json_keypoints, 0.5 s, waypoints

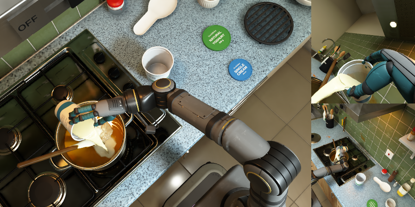R 535 184 237, 33 73 -60, 34 50 80, 65, tips 13 2 105, 17 80 106, 3 79 106. Camera 263 188 1018, 23 -21 -95, -68 -73 0
{"arm": {"points": [495.0, 96.8, 308.9, 520.2, 163.2, 203.2, 549.2, 205.6, 271.0], "thumb": [13.1, 1.7, 104.9], "index": [16.9, 80.3, 105.5], "middle": [2.9, 78.5, 105.5]}}

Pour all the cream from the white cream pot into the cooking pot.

{"arm": {"points": [475.0, 94.7, 289.9, 520.4, 167.1, 198.8, 528.9, 203.0, 258.4], "thumb": [13.6, 21.7, 104.5], "index": [16.9, 67.3, 106.5], "middle": [3.4, 73.3, 105.2]}}
